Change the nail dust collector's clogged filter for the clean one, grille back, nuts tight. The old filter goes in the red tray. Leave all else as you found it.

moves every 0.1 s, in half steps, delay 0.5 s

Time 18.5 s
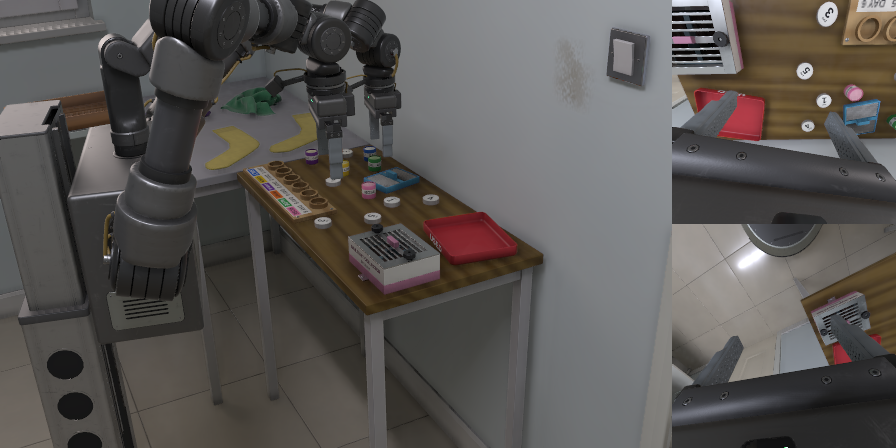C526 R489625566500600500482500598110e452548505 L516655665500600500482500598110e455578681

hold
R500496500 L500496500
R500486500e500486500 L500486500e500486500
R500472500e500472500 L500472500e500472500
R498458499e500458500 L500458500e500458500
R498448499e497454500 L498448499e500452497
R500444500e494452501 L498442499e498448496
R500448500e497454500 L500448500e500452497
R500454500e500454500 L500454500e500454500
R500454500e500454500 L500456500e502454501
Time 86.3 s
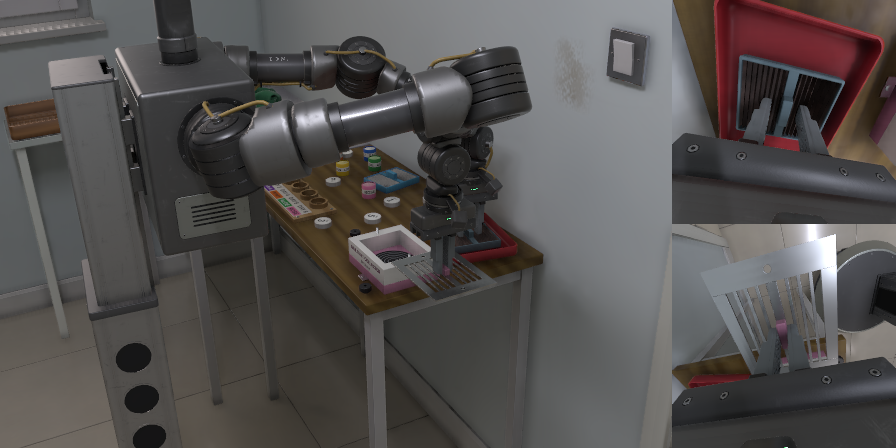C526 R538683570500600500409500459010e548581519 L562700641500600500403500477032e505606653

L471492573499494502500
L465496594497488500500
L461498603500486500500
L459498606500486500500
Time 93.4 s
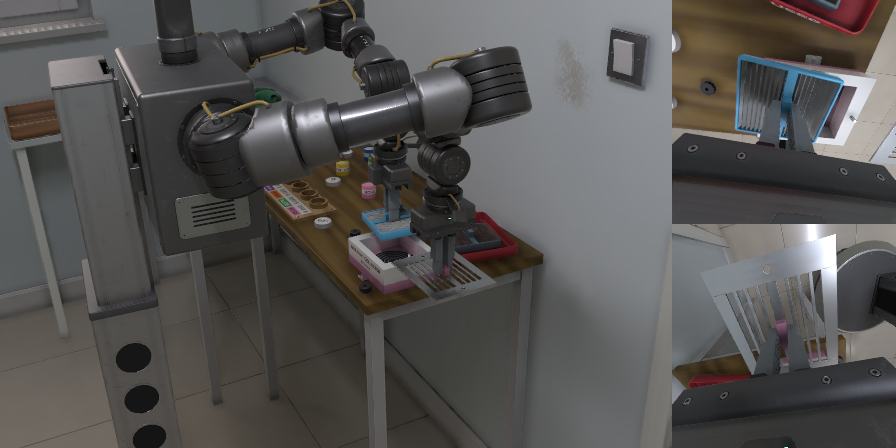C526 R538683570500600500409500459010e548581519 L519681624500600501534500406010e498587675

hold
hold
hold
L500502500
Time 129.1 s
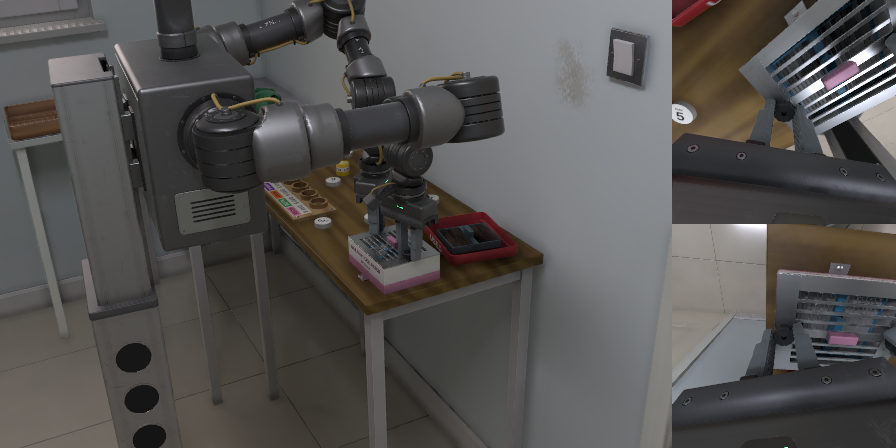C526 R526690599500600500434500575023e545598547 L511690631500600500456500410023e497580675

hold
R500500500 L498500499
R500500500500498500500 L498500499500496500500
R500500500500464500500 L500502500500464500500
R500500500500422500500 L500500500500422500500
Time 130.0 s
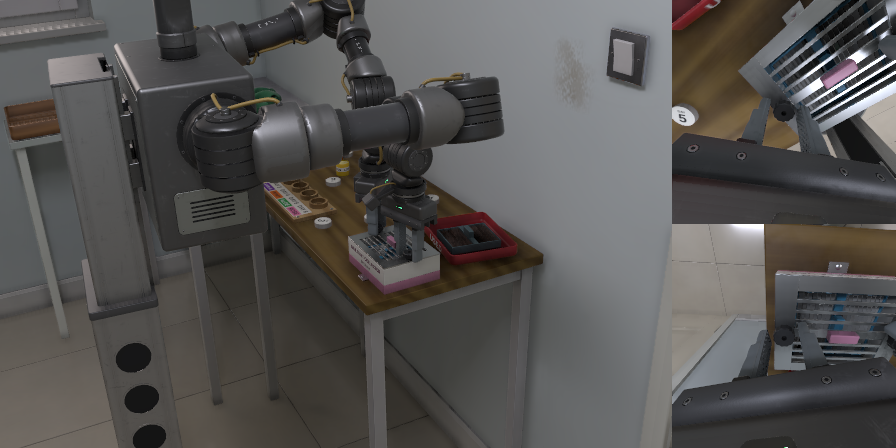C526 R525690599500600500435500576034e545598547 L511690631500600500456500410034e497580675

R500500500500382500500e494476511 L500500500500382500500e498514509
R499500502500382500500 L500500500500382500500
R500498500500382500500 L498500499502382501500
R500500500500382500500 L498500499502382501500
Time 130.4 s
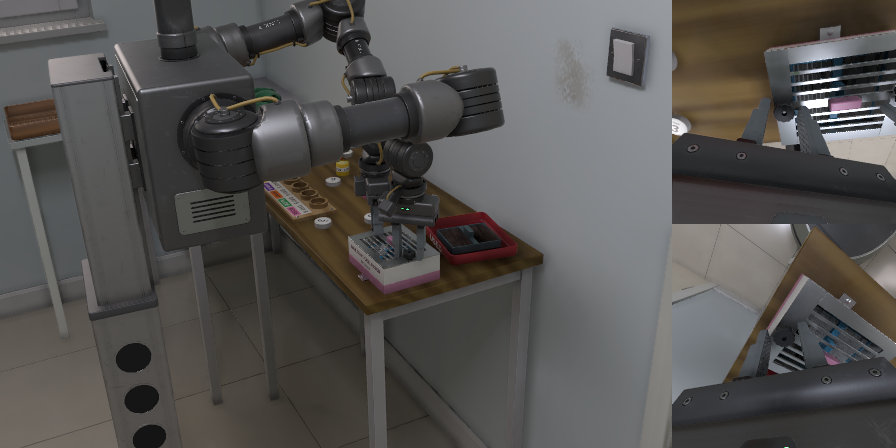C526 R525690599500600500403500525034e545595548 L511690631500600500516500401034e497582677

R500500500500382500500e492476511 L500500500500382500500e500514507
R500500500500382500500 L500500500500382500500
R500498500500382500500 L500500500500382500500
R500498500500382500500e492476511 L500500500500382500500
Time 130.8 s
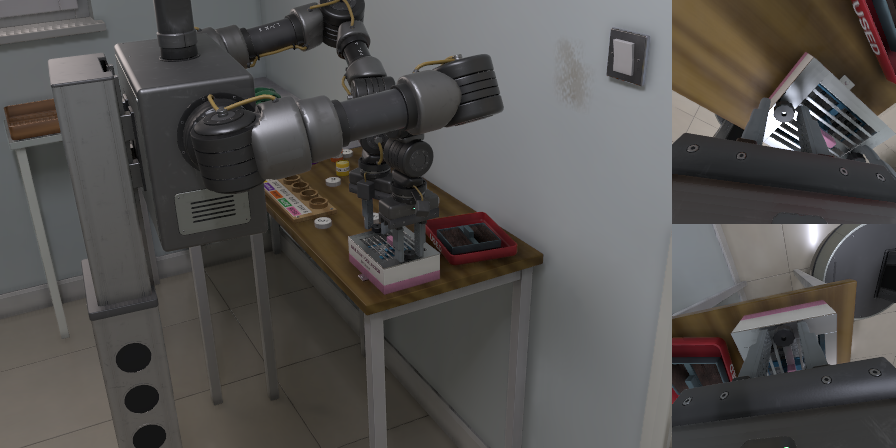C526 R525690599500600500415500448034e544590549 L511690631500600500582500443034e497585679

R500500500500382500500 L500500500500382500500
R498500499500382500500 L500500500500382500500e498514506
R498500499502384501500 L500498500500384500500
R500500500502386501500e490474510 L500500500500386500500
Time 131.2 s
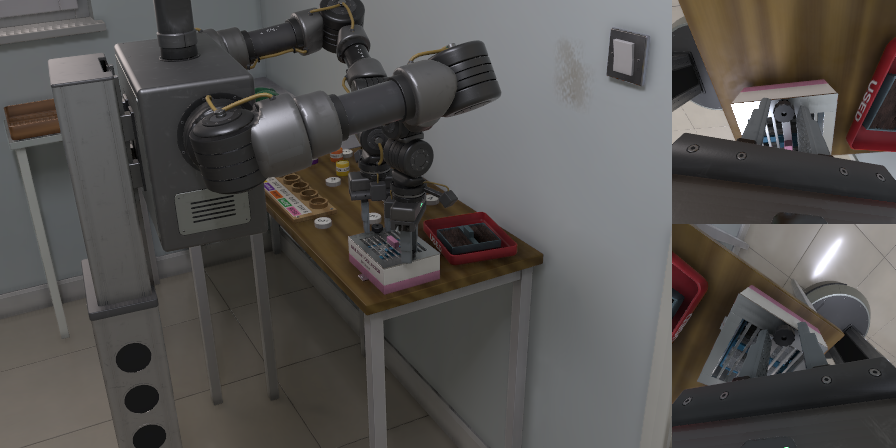C526 R525690599500600500478500402034e543586551 L511690631500600500598500519034e496589681

R500500500500418500500 L498500499500418500500
R500500500500460500500 L500500500500460500500
R500498500500490500500
hold
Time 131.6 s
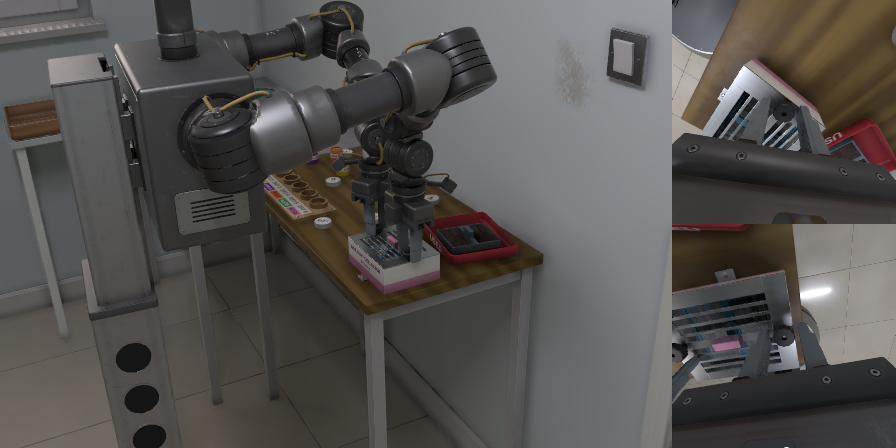C526 R525690599500600500554499416034e541582554 L511690631500600500555500583034e496593683

L498500499500500500500
hold
L500500500
R500500500500500500484 L500500500500500500484
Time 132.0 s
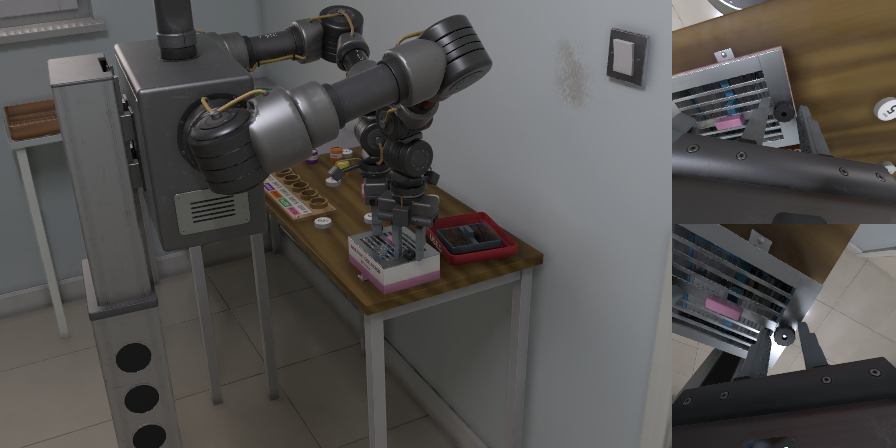C526 R525690599500600500591500458034e539578556 L511690631500600500503500600034e496595683

hold
hold
hold
hold
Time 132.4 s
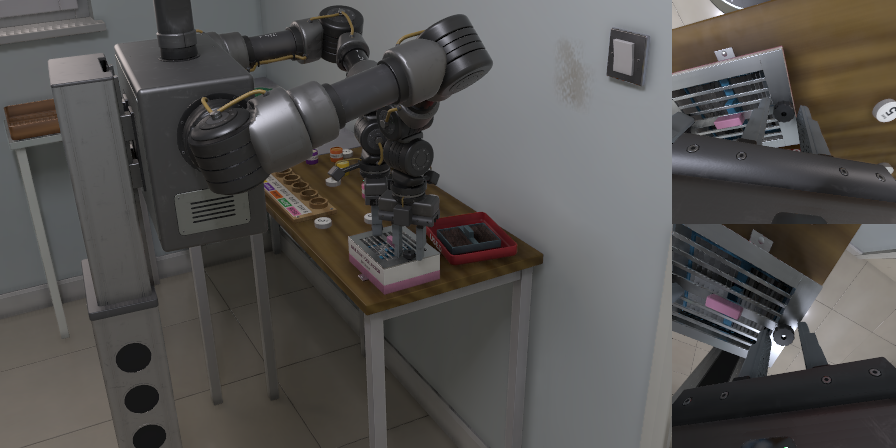C526 R525690599500600500591500458034e539578555 L511690631500600500502500600034e496595684

hold
R500500500500518500495 L500500500500516500500
R500500500500558500500 L500500500500558500500e502486494
R500500500500594500500 L500500500500596500500
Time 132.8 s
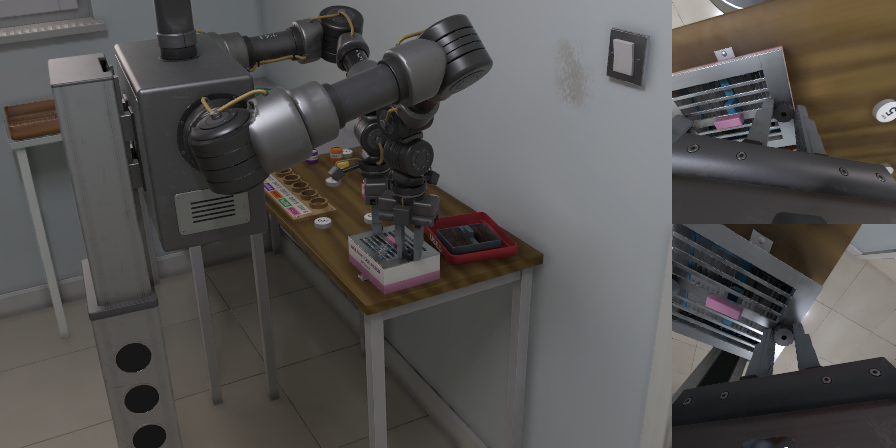C526 R525690599500600500591500458023e539578555 L511690631500600500502500600024e496595684

R500500500500612500500 L500500500500614500500
R500500500500618500500 L500500500500618500500
R500500500500620500500e507522490 L500500500500618500500e503482490
R500500500500620500500 L500500500500618500500
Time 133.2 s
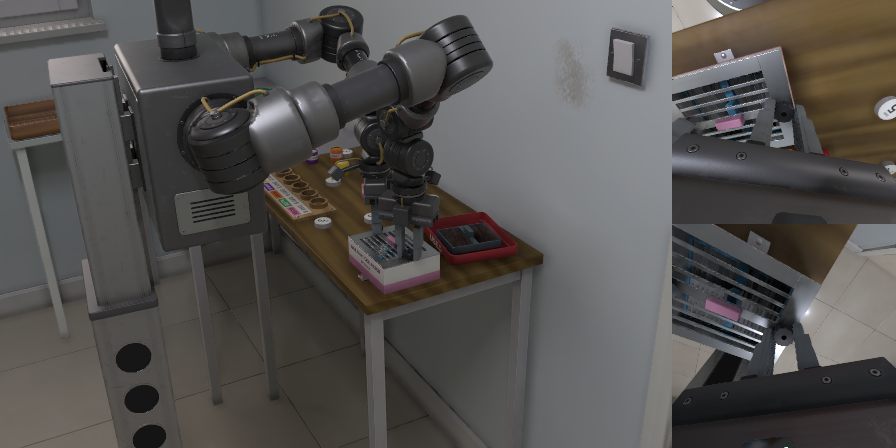C526 R525690599500600500587500451023e540579555 L511690631500600500509500600023e496595683

R500500500500618500500 L500500500500618500500
R500500500500618500500 L500500500500618500500
R500500500500618500500e505520494 L498500499500618500500e503480490
R500500500500618500500 L498500499500618500500
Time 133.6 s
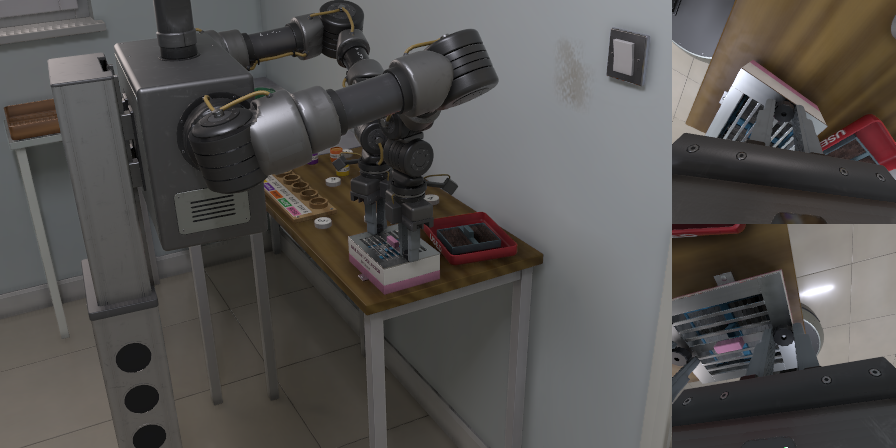C526 R525690599500600500531500405023e542583552 L511690631500600500575500566023e496592682

R500500500499618502500 L498500499500618500500
R500500500499618502500 L498500499500618500500e502482491
R500500500500618500500 L498500499500618500500
R500500500500618500500e504516495 L498500499500618500500
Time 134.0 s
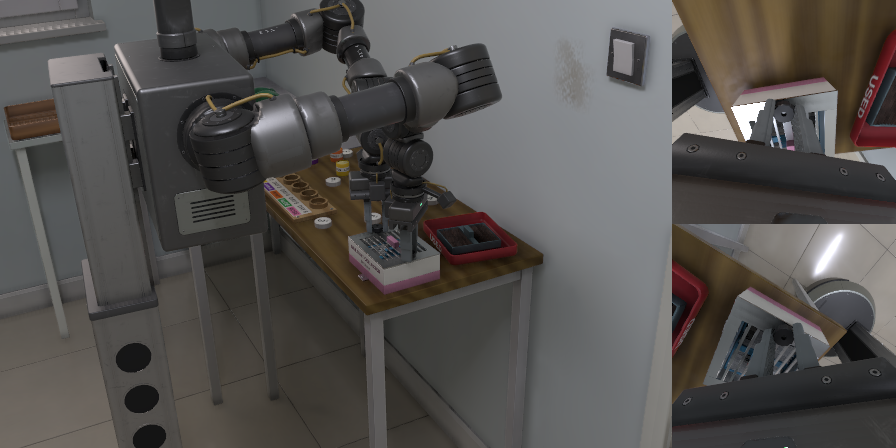C526 R525690599500600500453500412023e543588550 L511690631500600500600500493023e496589681

R500500500500618500500 L498500499500620500500
R500500500500618500500 L498500499500620500500
R500500500500618500500 L498500499500618500500e500480487
R500500500500602500500e502518494 L497500500500602500500
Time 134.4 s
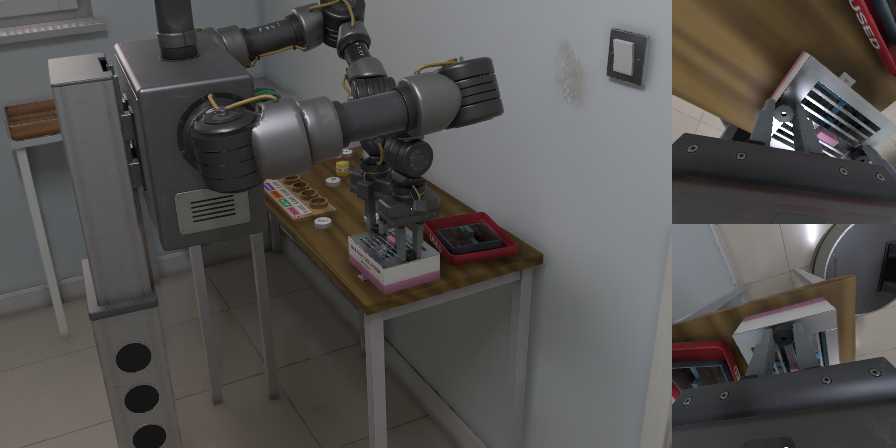C526 R525690599500600500404500471023e544592549 L511690631500600500565500424023e497585679

R500500500500562500500 L497500500500562500500
hold
hold
hold
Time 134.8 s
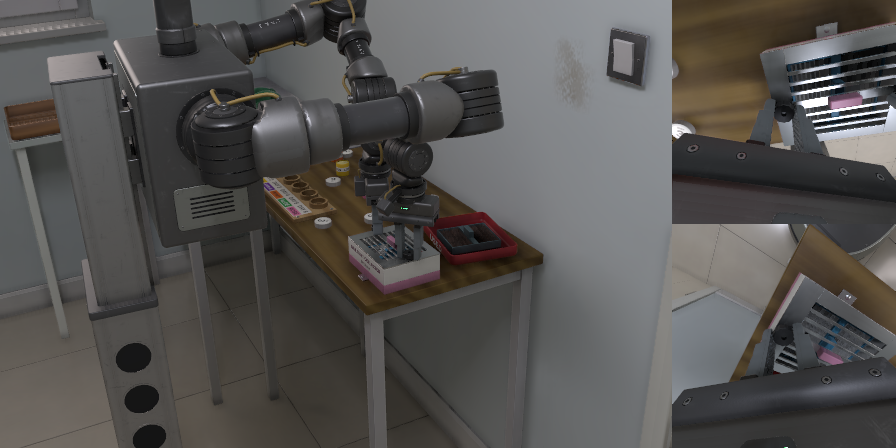C526 R525690599500600500412500548023e545596547 L511690631500600500491500400023e498582677

R500500500500500500511 L497500500500498500512
hold
hold
hold
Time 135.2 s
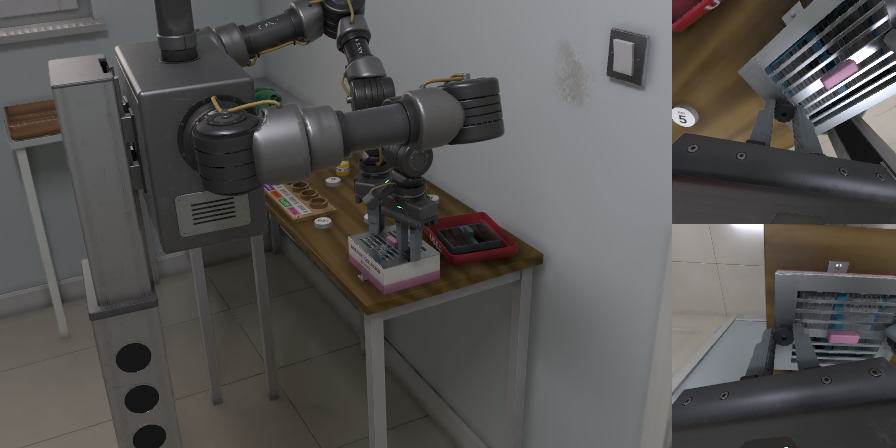C526 R525690599500600500436500577023e545598547 L511690631500600500455500411023e497580675

R498500499500496500500 L500498500500496500500
R498500499500464500500 L501498498500464500500
R500500500500422500500 L501500498500422500500
R499500502500392500500e497476508 L500500500500392500500e500516513
R499500502500382500500 L500500503500384500500
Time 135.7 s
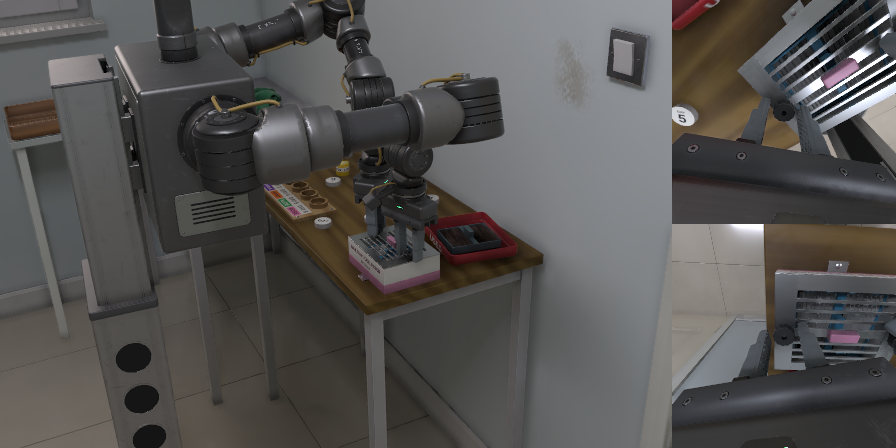C526 R526690599500600500436500577034e545598547 L511690631500600500455500410035e497580675

R500500500500380500500 L502500501500380500500
R500500500500380500500 L498502499500380500500e499520512
R500498500500382500500 L500500500500382500500
R498500499500382500500e494474511 L500500500500382500500e497512510
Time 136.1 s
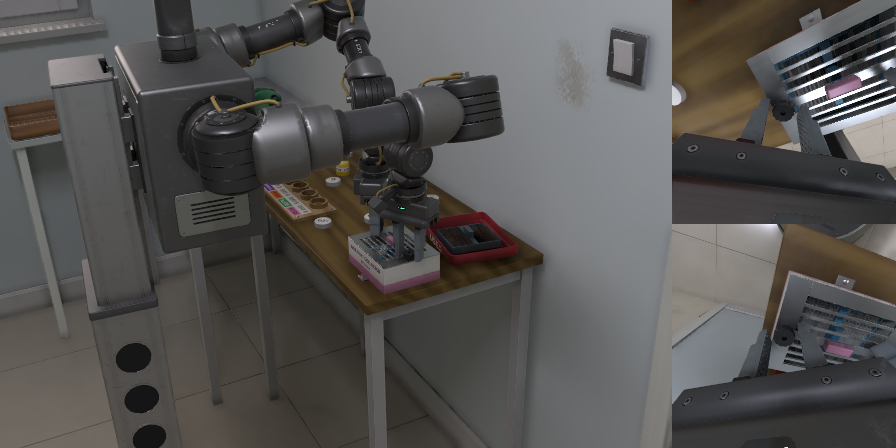C526 R525690599500600500415500552034e545597547 L511690631500600500487500401035e497581676

R498500499500382500500 L500500500500380500500
R500498500500382500500 L500498500500382500500
R500498500500382500500 L500498500500382500500e498514506
R500500500500382500500e493472510 L500500500500382500500
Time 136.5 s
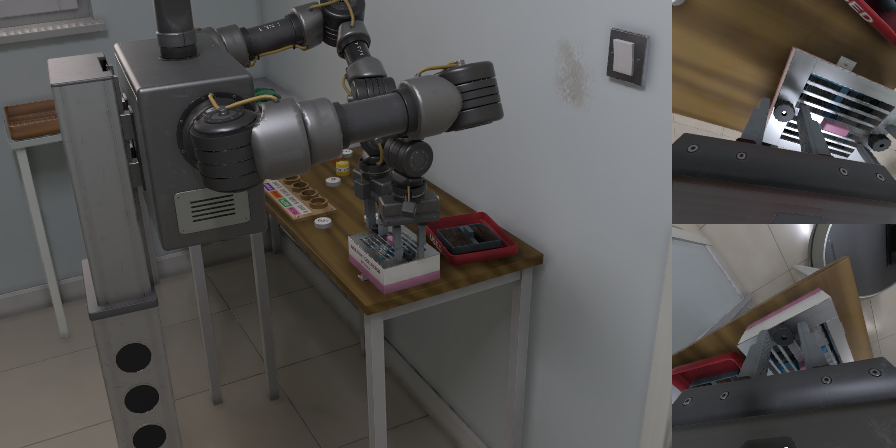C526 R526690599500600500403500475034e545593548 L511690631500600500561500421035e497585678

R500500500500382500500 L500500500500382500500
R500500500500382500500 L498500499500382500500
R500500500500380500500 L499500502502380501500
R500500500500382500500e490476513 L500500500500382500500e499514504
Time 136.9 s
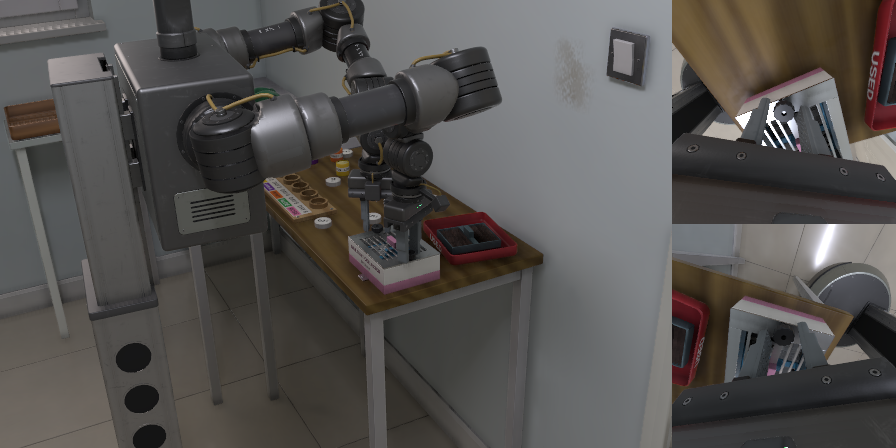C526 R525690599500600500450500414034e543589550 L511690631500600500599500489035e497588680

R500500500500380500500 L501500498500382500500
R498500499500384500500 L498500499500384500500
R500498500500418500500 L497500500500418500500
R500500500500460500500 L500500500500460500500
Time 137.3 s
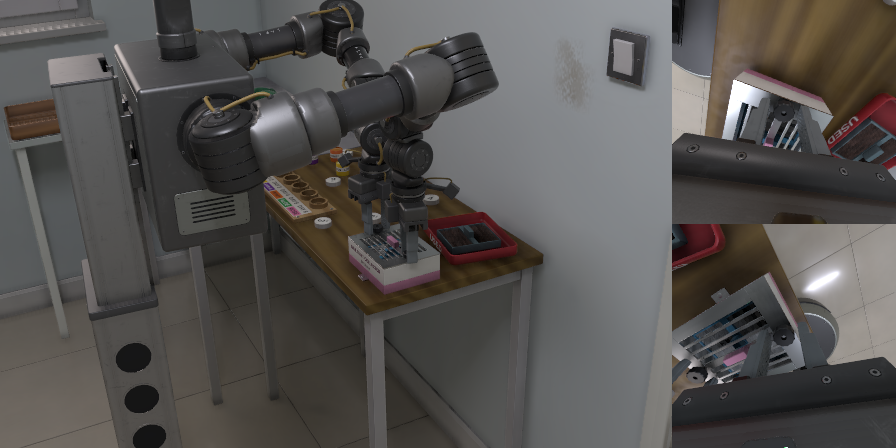C526 R525690599500600500526500403034e542584552 L511690631500600500578500563035e496591682

R500500500
hold
hold
R500498500500500500484 L500500500500500500483
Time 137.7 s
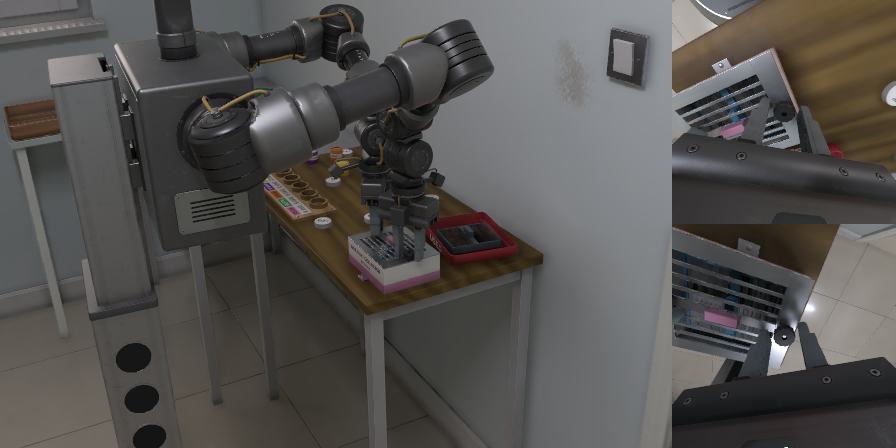C526 R525690599500600500587500450034e540580555 L511690631500600500511500599035e496594683

hold
hold
hold
hold
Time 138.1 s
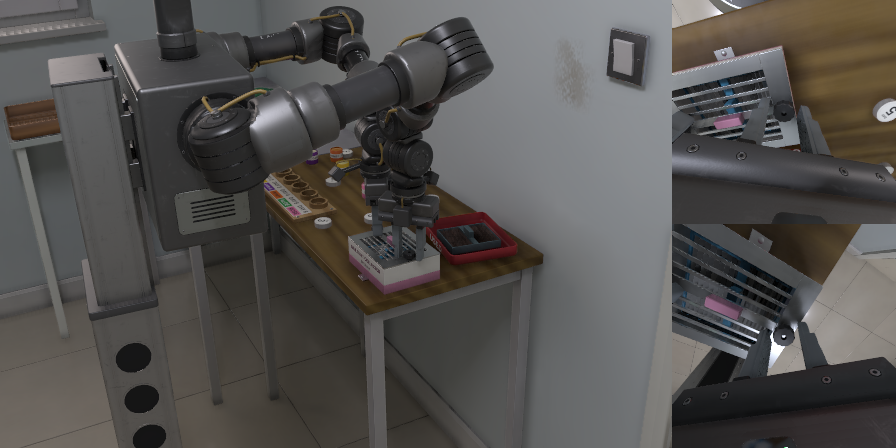C526 R525690599500600500591500458034e540579555 L511690631500600500502500600035e496595683

hold
R500500500500518500500 L497500500500516500500
R500500500500558500500e504508495 L498500499500558500500e502486497
R500500500500596500500 L498500499500596500500
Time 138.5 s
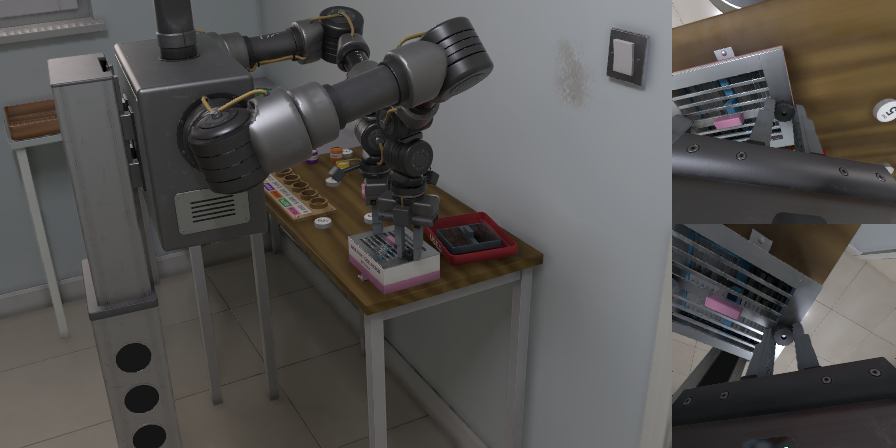C526 R525690599500600500591500458023e540579555 L511690631500600500502500600023e496595683

R500500500500614500500 L499500502500616500500
R500500500500482500500 L500500500500482500500
hold
hold
hold
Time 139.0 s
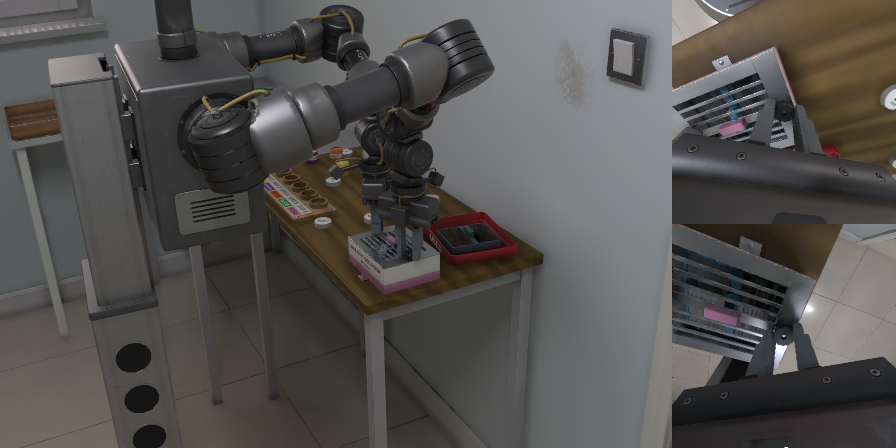C526 R525690599500600500579500438023e540580555 L511690631500600500525500597023e496594683

hold
R498500499500526500500e499498502 L500500500500522500500e501490498
R498500499500554500500 L498500499500544500500
R498500499500570500500 L498500499500560500500
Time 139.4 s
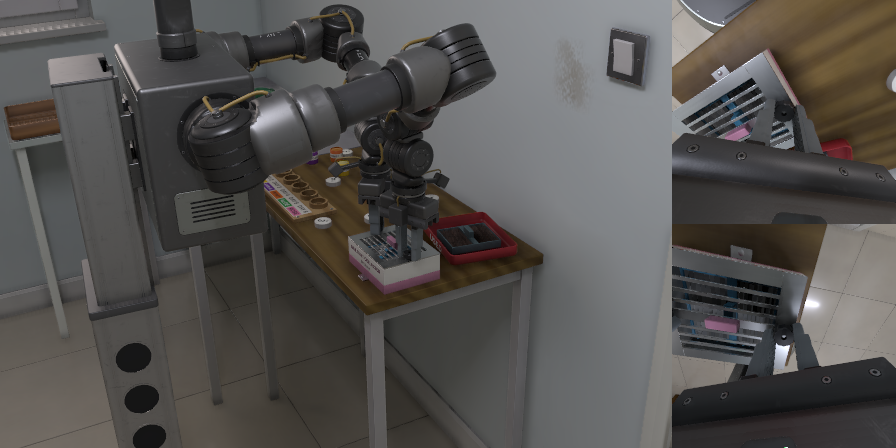C526 R525690599500600500577500436023e541581554 L511690631500600500528500596023e496594683

R498502499500568500500 L498500499500558500500
R498502499500548500500 L500500500500540500500
hold
hold
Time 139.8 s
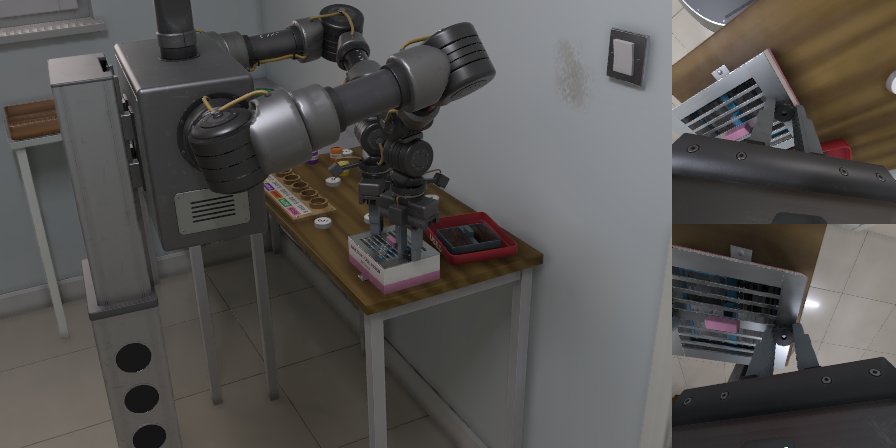C526 R525690599500600500571500430023e541581554 L511690631500600500535500594023e496594683

hold
R500502500500502500540 L500500500500502500540
R500502500500502500540 L500500500500502500540
R500502500500502500540 L500500500500502500540
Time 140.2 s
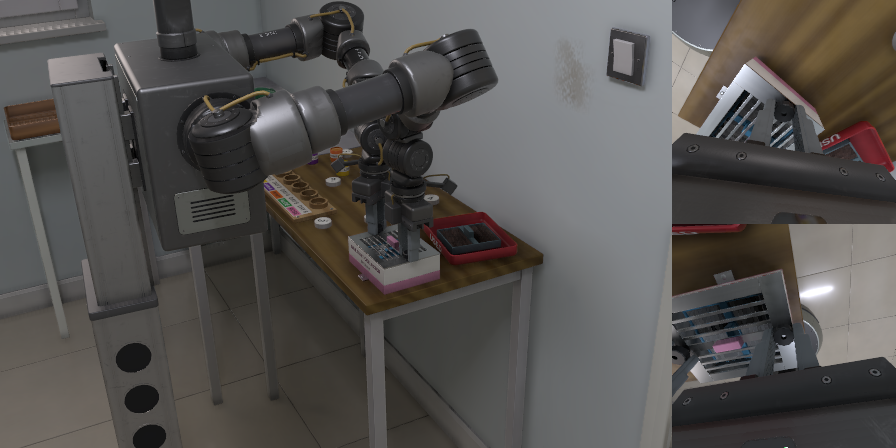C526 R525690599500600500541500409023e542583553 L511690631500600500561500579023e496593682

R500500500500502500527 L500500500500502500536
hold
hold
hold
hold
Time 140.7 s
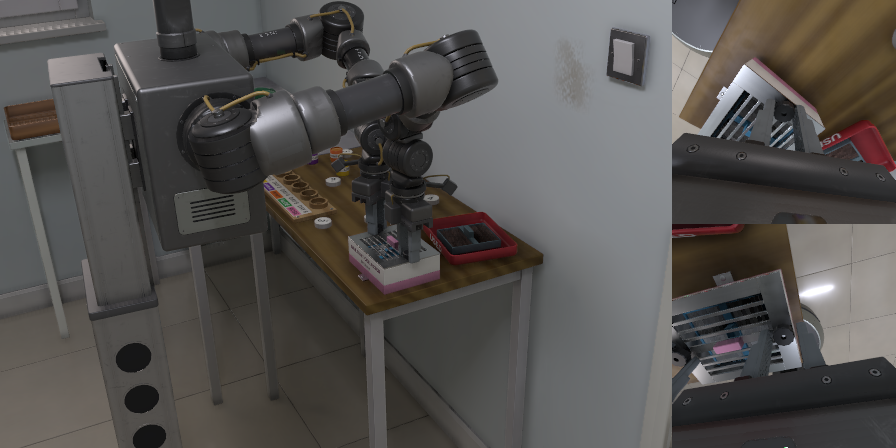C526 R525690599500600500540500408039e542583553 L511690631500600500562500579030e496593682

R500494500 L498494499
R500486500 L498486499
R501472498 L499472502
R501456496 L499456504
R503442490 L496442509e487450510
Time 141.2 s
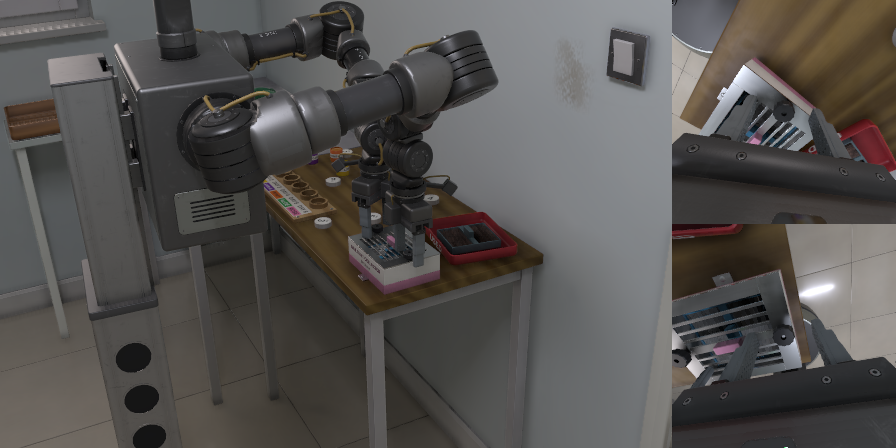C526 R525690599500600500539500408066e542583553 L511690631500600500562500578066e496593682

R508432483 L491434516e480440520
R511436476 L488436523
R511446471 L487446528
R512462474e498462466 L488462526
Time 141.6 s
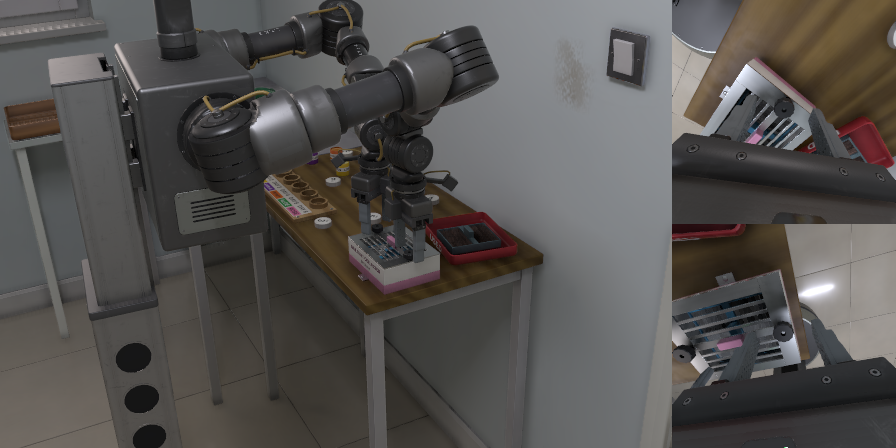C526 R525687599500600500539500408066e542582552 L511687631500600500562500578066e496591683

R510476480 L492476521
R506488489 L495488514
hold
hold
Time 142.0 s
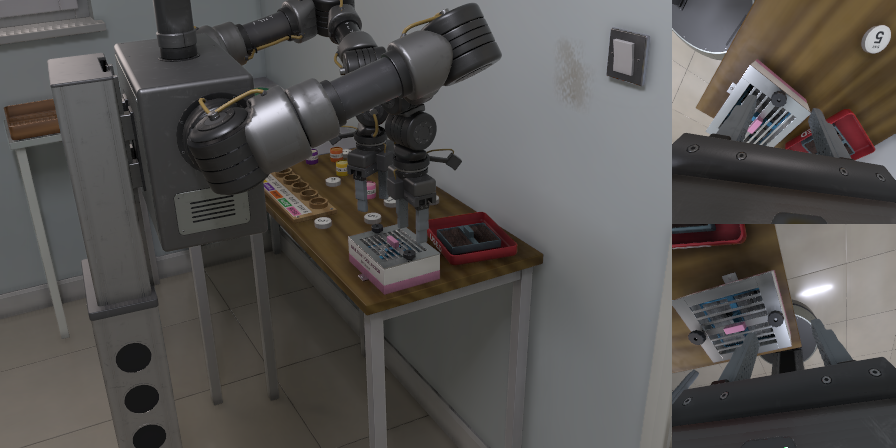C526 R527674595500600500539500408066e541572546 L509674634500600500562500578066e492581686

hold
hold
hold
hold
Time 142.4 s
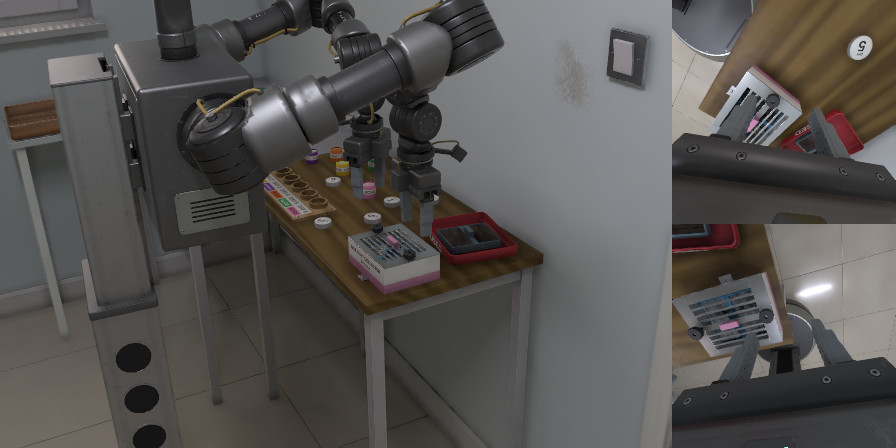C526 R528670592500600500539500408066e541567541 L508670638500600500562500578066e489577690

hold
hold
hold
hold
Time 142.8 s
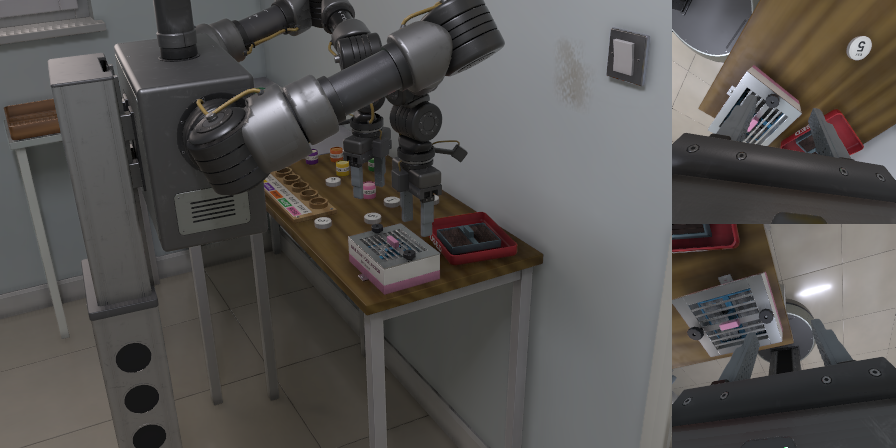C526 R529670592500600500539500408066e541567541 L508670638500600500562500578066e489576690

hold
hold
hold
hold
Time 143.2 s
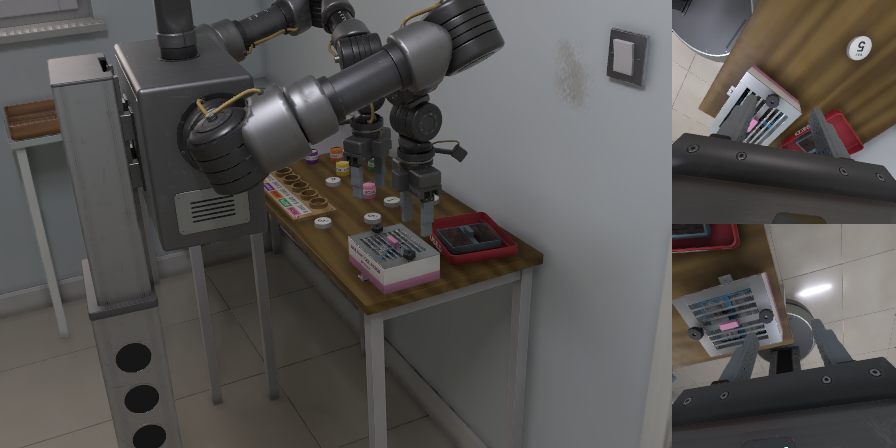C526 R529670592500600500539500408066e541567541 L508670638500600500562500578066e489576690

done
